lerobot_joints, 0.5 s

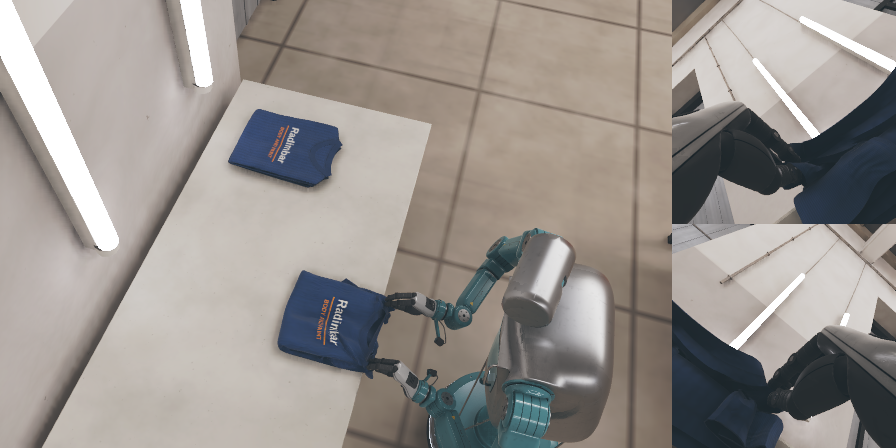R joints 23 31 -67 117 -93 -66 100, 482 -83 35, 96 9 -27, 27 2 96, 0, tips 13 37 124, 22 49 125, 8 52 126. L joints 14 35 -54 119 -97 -56 106, 486 122 34, 96 -11 -28, -27 3 -96, 0, tips 15 -37 124, 22 -50 126, 3 -47 124. Torso joints 182. Base. Camera 472 818 1726, 12 -55 -83, -96 -27 4
{"right_j1.pos": 22.9, "right_j2.pos": 31.4, "right_j3.pos": -66.8, "right_j4.pos": 116.8, "right_j5.pos": -92.9, "right_j6.pos": -65.5, "right_j7.pos": 99.6, "right_grip.pos": 0, "right_thumb_x.pos": 13.3, "right_thumb_y.pos": 37.0, "right_thumb_z.pos": 124.0, "right_index_x.pos": 21.9, "right_index_y.pos": 49.1, "right_index_z.pos": 125.3, "right_middle_x.pos": 7.8, "right_middle_y.pos": 51.8, "right_middle_z.pos": 125.9, "left_j1.pos": 13.5, "left_j2.pos": 35.1, "left_j3.pos": -53.9, "left_j4.pos": 119.3, "left_j5.pos": -97.0, "left_j6.pos": -55.8, "left_j7.pos": 106.1, "left_grip.pos": 0, "left_thumb_x.pos": 14.7, "left_thumb_y.pos": -36.8, "left_thumb_z.pos": 124.5, "left_index_x.pos": 21.7, "left_index_y.pos": -50.3, "left_index_z.pos": 125.6, "left_middle_x.pos": 2.7, "left_middle_y.pos": -46.8, "left_middle_z.pos": 124.1, "t1.pos": 182.1, "forward.pos": 0.0, "left.pos": 0.0, "turn_left.pos": 0.0}

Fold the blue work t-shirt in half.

{"right_j1.pos": 23.0, "right_j2.pos": 31.4, "right_j3.pos": -66.8, "right_j4.pos": 116.8, "right_j5.pos": -92.9, "right_j6.pos": -65.5, "right_j7.pos": 99.6, "right_grip.pos": 26, "right_thumb_x.pos": 15.7, "right_thumb_y.pos": 26.7, "right_thumb_z.pos": 124.6, "right_index_x.pos": 21.5, "right_index_y.pos": 66.1, "right_index_z.pos": 124.8, "right_middle_x.pos": 3.7, "right_middle_y.pos": 66.0, "right_middle_z.pos": 125.1, "left_j1.pos": 13.5, "left_j2.pos": 35.1, "left_j3.pos": -53.9, "left_j4.pos": 119.3, "left_j5.pos": -97.0, "left_j6.pos": -55.8, "left_j7.pos": 106.1, "left_grip.pos": 25, "left_thumb_x.pos": 15.0, "left_thumb_y.pos": -27.5, "left_thumb_z.pos": 124.2, "left_index_x.pos": 20.9, "left_index_y.pos": -66.5, "left_index_z.pos": 125.2, "left_middle_x.pos": 3.8, "left_middle_y.pos": -66.3, "left_middle_z.pos": 125.0, "t1.pos": 182.1, "forward.pos": 0.2, "left.pos": 0.0, "turn_left.pos": 0.0}
